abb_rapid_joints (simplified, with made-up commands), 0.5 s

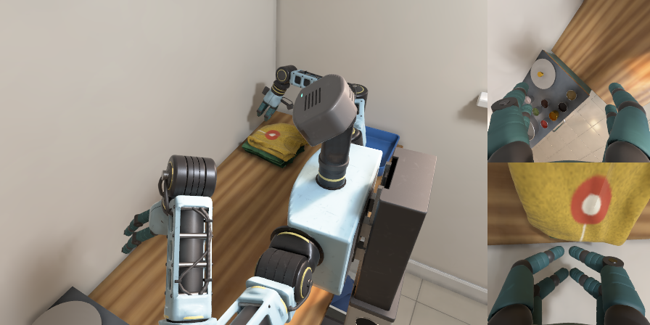R joints 77 86 -77 70 103 -68 -107, 494 -596 118, 41 11 -91, 1 99 12, 5, tips 18 -14 129, 19 8 127, -19 9 127, -19 -8 127. L joints 171 81 -108 127 120 -115 85, 298 310 401, 42 3 -91, -75 -56 -37, 112, tips 19 66 131, 19 -66 131, -19 -66 131, -19 67 131. Torso joints 622. Base. Camera -82 653 987, 37 -68 -63, -89 -45 -4
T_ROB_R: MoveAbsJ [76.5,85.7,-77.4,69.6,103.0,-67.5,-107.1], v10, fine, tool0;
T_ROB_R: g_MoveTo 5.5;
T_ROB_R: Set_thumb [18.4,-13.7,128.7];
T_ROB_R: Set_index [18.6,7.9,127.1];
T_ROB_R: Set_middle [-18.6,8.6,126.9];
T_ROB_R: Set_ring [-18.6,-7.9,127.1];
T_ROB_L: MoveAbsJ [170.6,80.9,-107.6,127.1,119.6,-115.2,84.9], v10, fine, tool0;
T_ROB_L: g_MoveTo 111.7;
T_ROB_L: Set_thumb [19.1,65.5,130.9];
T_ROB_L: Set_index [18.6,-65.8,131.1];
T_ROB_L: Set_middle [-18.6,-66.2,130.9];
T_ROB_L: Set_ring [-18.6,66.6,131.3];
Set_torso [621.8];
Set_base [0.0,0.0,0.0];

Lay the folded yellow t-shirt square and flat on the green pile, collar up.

T_ROB_R: MoveAbsJ [76.7,83.9,-77.1,79.6,92.8,-67.8,-92.4], v100, fine, tool0;
T_ROB_R: g_MoveTo 4.3;
T_ROB_R: Set_thumb [18.3,-12.6,131.3];
T_ROB_R: Set_index [18.6,10.2,131.4];
T_ROB_R: Set_middle [-18.6,11.0,131.2];
T_ROB_R: Set_ring [-18.6,-11.2,131.3];
T_ROB_L: Set_thumb [19.0,65.7,130.9];
T_ROB_L: Set_index [18.6,-66.0,131.4];
T_ROB_L: Set_middle [-18.6,-65.6,131.2];
T_ROB_L: Set_ring [-18.6,66.5,131.4];
